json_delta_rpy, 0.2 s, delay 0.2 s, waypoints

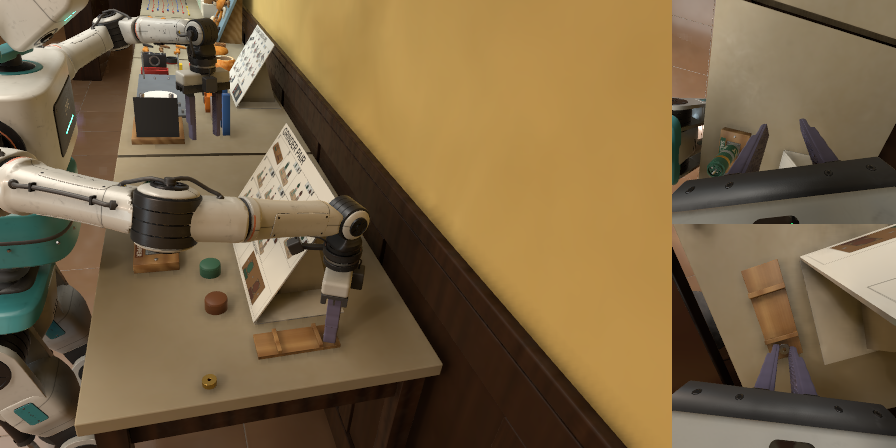R 601 -336 20, 0 0 -100, 42 91 0, 19. L 420 300 183, 0 0 -100, 92 38 0, 58. Base. Camera 320 -1003 693, 31 80 -51, 95 -30 11

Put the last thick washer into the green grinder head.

{"right": {"position": {"x": -4.3, "y": -19.0, "z": 19.3}, "rotation": {"roll": 0.0, "pitch": -0.1, "yaw": -0.1}, "grip": 0.12}, "left": {"position": {"x": 17.7, "y": 1.5, "z": -2.5}, "rotation": {"roll": 0.0, "pitch": 0.0, "yaw": 7.8}, "grip": 0.31}, "base": {"forward": -0.1, "left": -0.1, "turn_left": 0.0}}
